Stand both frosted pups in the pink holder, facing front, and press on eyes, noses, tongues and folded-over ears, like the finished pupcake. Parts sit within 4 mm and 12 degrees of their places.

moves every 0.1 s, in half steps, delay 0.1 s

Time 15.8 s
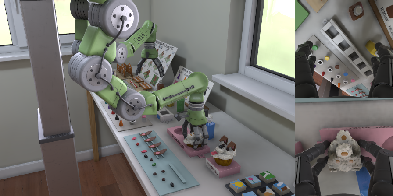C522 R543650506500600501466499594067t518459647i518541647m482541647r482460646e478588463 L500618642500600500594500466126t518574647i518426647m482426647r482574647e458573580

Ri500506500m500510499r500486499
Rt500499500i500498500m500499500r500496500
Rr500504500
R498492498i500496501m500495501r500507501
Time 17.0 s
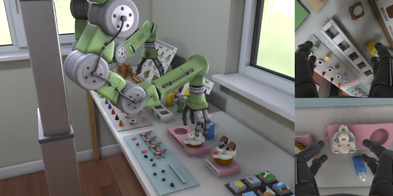C522 R543631506501600500465500593081t518452647i518548647m482548646r482452646e481581464 L500618642500600500594500466126t518574647i518426647m482426647r482574647e458573580

R521474555500478500500
R529490576500470500500
R533496589500466500500
R535498595502464500500
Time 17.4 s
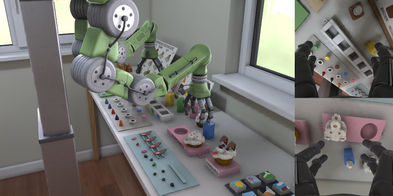C522 R549626520500600500448500586081t518452647i518548647m482548646r482452646e491578474 L500618642500600500594500466126t518574647i518426647m482426647r482574647e458573580

R536498597502462498500
R536498597502462498500
R534498597502462498500
R531498588502466498500
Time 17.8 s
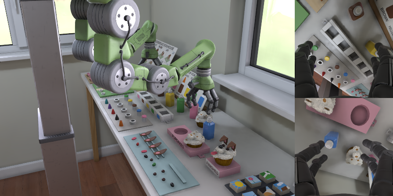C522 R557626541500600499427500568081t518452647i518548647m482548646r482452646e503572490 L500618642500600500594500466126t518574647i518426647m482426647r482574647e458573580

R529498576502470498500
R521498555504478499500
R512498534504486499500
R504500515
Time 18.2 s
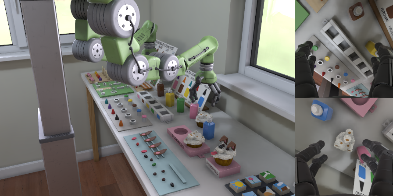C522 R562626556500600500415500552081t518452647i518548647m482548646r482452646e510567500 L500618643500600500594500466126t518574647i518426647m482426647r482574647e458573580

R502498502502498500500
hold
R499500496
hold
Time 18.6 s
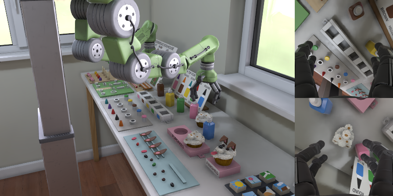C522 R563626558500600500414499550081t518452647i518548647m482548646r482452646e511567500 L500618642500600500594500466126t518574647i518426647m482426647r482574647e458573580

hold
R498506498500500498500
R497514496
R497526496
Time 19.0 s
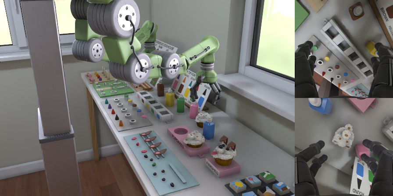C522 R563627558500600500414500550081t518452647i518548647m482548646r482452646e510568500 L500618642500600500594500466126t518574647i518426647m482426647r482574647e458573580

R499538496
R498548498e502510502
R498554498500500500500
R498558498
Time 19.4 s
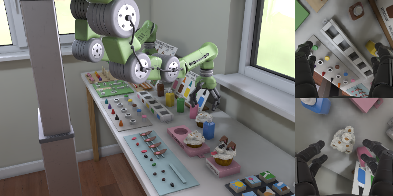C522 R562636558500600500414500550081t518452647i518548647m482548646r482452646e510570500 L500618642500600500594500466126t518574647i518426647m482426647r482574647e458573580

R499558496
R500550496
R500542498t500503500i500497500m500497500r500503500
R498530498t500508500i500492500m500491500r500509500
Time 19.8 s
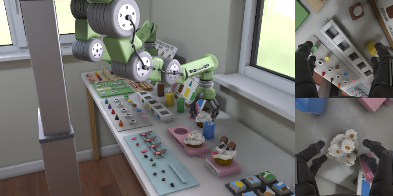C522 R563648558500600500414500550080t518452647i518548647m482548646r482452646e511573501 L500618642500600500594500466126t518574647i518426647m482426647r482574647e458573580

R498518498t500511500i500488500m500488500r500512500
R499508496t500510500i500488500m500488500r500512500
Rt500504500i500495500m500495500r500505500
Rt500505500i500495500m500495500r500505500
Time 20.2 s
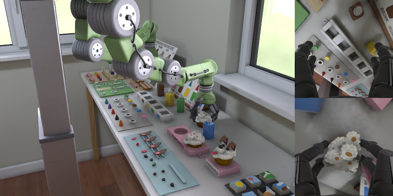C522 R563652557500600500414500550058t518463647i518536647m482536647r482464646e511574501 L500618642500600500594500466126t518574647i518426647m482426647r482574647e458573580

R498498498t500503500
Rt500506499i500491499m500491499r500508499
hold
Rm500494499
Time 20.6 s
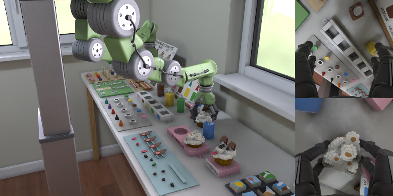C522 R563652557500600500414500550052t518465647i518533647m482532646r482468646e511574501 L500618642500600500594500466126t518574647i518426647m482426647r482574647e458573580

hold
hold
Ri500495499
hold
R499496496
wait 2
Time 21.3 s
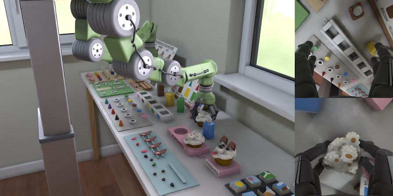C522 R563652557500600500414500550050t518466646i518532646m482531646r482469646e511574501 L500618642500600500594500466126t518574647i518426647m482426647r482574647e458573580

hold
R498490498
R498482498
R498470498r500502499
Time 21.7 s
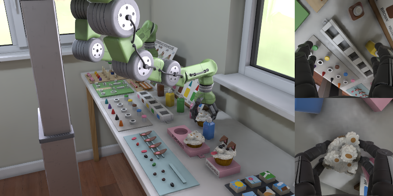C522 R563650557500600500414500550049t518467646i518532646m482530646r482470646e511574501 L500618642500600500594500466126t518574647i518426647m482426647r482574647e458573580

R498456498i500496499m500498499
R498446498r500501500
R498442498t500502500i500497500m500499500
R498438498m500498500r500502500
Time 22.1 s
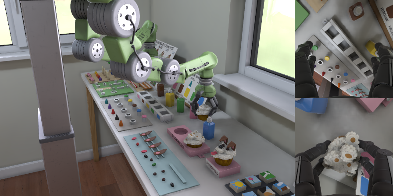C522 R562640557500600500414500550049t518467646i518531646m482530646r482469646e510572500 L500618642500600500594500466126t518574647i518426647m482426647r482574647e458573580

R498438498t500506499i500492499m500494499r500507499
R495440495m500494499r500506499
R489444491498502500500t500504500i500494499m500496500r500504500
R476454479498504500500t500503500i500496499m500498500r500501500
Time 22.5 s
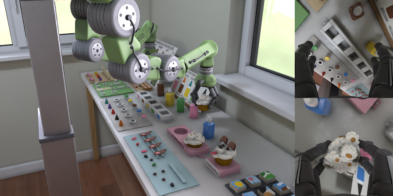C522 R562627557501600500414501551047t518468646i518531646m482529646r482471646e509569499 L500618642500600500594500466126t518574647i518426647m482426647r482574647e458573580

R462468467500508500500t500502500i500497499m500499500
R447480455500510500500t500501500i500498500m500499500r500499500
R436490448500512502500i500499500m500501500
R430498443500514502500
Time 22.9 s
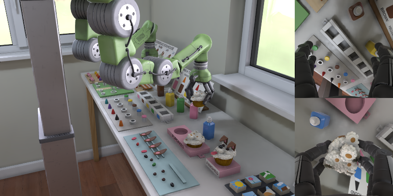C522 R551623548501600501418500557048t518468647i518531647m482530646r482470646e500572490 L500618642500600500594500466126t518574647i518426647m482426647r482574647e458573580

R432502443498514502500t500501500
R434506446498514502500i500499500
R440512450498512502500
R451526460500510502500e461510457 Le502502500
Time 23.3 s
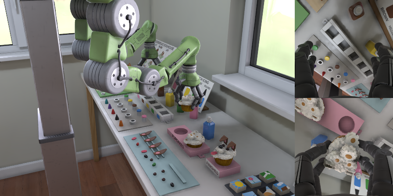C522 R537624537501600500424501565049t518467647i518532647m482531646r482469646e489577479 L500618642500600500594500466126t518574647i518426647m482426647r482574647e458573580

R465538472500508500500r500499500
R480544483
R491544491r500500501
R499534496r500501500
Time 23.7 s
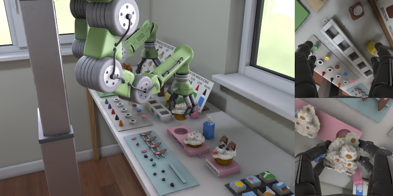C522 R533633533501600500426501567049t518467647i518532647m482531646r482468647e484581474 L500618642500600500594500466126t518574647i518426647m482426647r482574647e458573580

R500522498r500501500
R500510498
Rt500501500i500499500
hold
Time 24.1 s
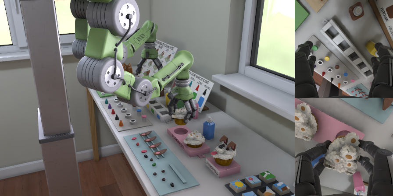C522 R533636534501600500426501567049t518467647i518532647m482531646r482469647e484582474 L500618642500600500594500466126t518574647i518426647m482426647r482574647e458573580

hold
R498502498500502500500e502512502
R498510498e504514502
R498520500500504502500e502510502
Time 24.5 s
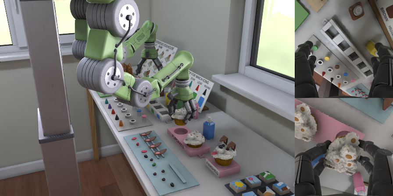C522 R533637533501600500427501568049t518467647i518532647m482531646r482469647e484584474 L500619642500600500594500466126t518574647i518426647m482426647r482574647e458574580

R498528500
R498534498500502500500
R500536498
R498536498
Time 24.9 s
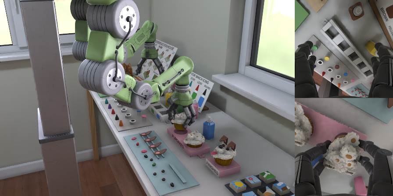C522 R533645534500600499428500569049t518467647i518532647m482531646r482469647e484586474 L500618642500600500594500466126t518574647i518426647m482426647r482574647e458574580

R499532496
R498524498
R498514498
hold
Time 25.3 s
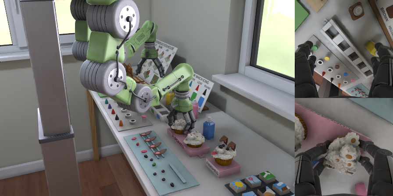C522 R533650534500600499428500569049t518467647i518532647m482531646r482469647e484588474 L500618642500600500594500466126t518574647i518426647m482426647r482574647e458574580

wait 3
R500500498
R500502498
hold
hold
R500498498
hold
hold
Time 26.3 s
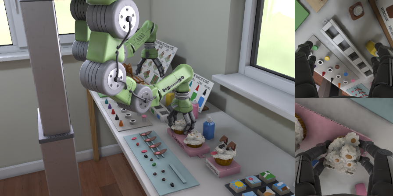C522 R533650534500600500428500569050t518467647i518532647m482531646r482469647e484588474 L500618642500600500594500466126t518574647i518426647m482426647r482574647e458574580

hold
R498500498
Rt500501500i500499500
Rt500499500i500501500m500501500r500499500
hold
Rt500498500i500503500m500502500r500498500
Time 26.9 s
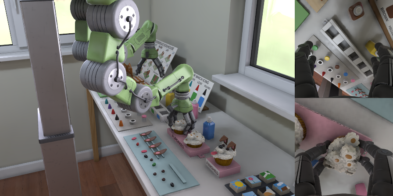C522 R533650534500600500428500569051t518466647i518532647m482532646r482468647e484588474 L500618642500600500594500466126t518574647i518426647m482426647r482574647e458574580

Rt500497500i500503500m500503500r500497500
Rt500496500i500505500m500505500r500495500
Rt500491500i500511500m500511500r500488500
Rt500488500i500517500m500517500r500482500
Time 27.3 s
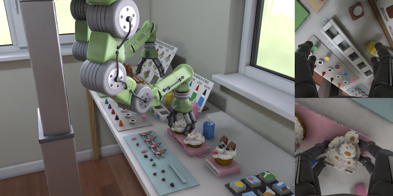C522 R533650534500600500428500569062t518460647i518538647m482537646r482463647e484588474 L500618642500600500594500466126t518574647i518426647m482426647r482574647e458574580

Ri500517500m500516500r500488500
Rt500496500i500513499r500495500
Rm500501500
R498498498i500500499m500497500r500501500
